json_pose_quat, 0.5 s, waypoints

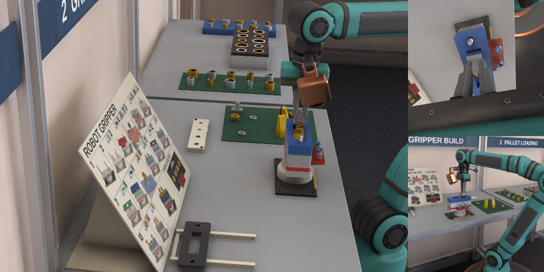R 345 76 168, 0 0 -100, -99 17 0, 11. Camera 729 1506 798, -9 -90 -43, -100 9 3
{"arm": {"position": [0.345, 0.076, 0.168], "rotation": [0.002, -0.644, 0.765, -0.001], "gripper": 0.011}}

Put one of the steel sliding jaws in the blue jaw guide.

{"arm": {"position": [0.346, 0.076, 0.160], "gripper": 0.000}}
